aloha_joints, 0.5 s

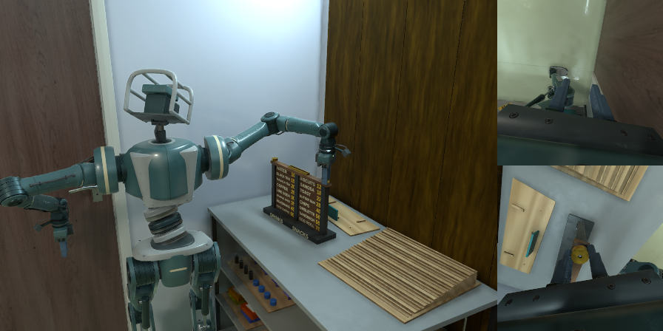R joints 126 60 55 92 73 92 -23, -111 -638 276, 0 0 -100, -71 70 -1, 27. L joints 83 114 -126 135 -122 59 -62, 168 412 7, 1 1 -100, 100 -1 1, 36. Torso joints 400. Base. Camera -1613 217 918, 90 -31 -32, -33 -94 -1
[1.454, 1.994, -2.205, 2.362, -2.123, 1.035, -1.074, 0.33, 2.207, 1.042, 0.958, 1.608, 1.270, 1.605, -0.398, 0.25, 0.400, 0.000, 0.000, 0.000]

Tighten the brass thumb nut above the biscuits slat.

[1.454, 1.994, -2.205, 2.361, -2.124, 1.035, -1.074, 0.33, 2.165, 1.054, 0.971, 1.610, 1.293, 1.625, 0.056, 0.15, 0.400, 0.000, 0.000, 0.000]
